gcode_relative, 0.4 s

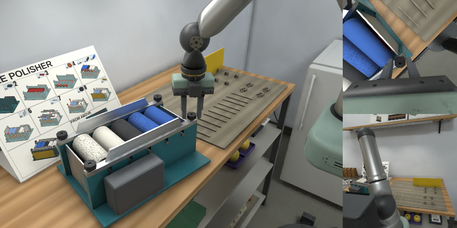R 431 316 974, 0 0 -100, -72 -69 0, 33. Base. Camera 34 918 1408, 53 -67 -52, -79 -62 0

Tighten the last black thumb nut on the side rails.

G91 G1 X-0.3 Y0.7 Z0.0 A-0.1 B-0.2 C47.7 S33.2
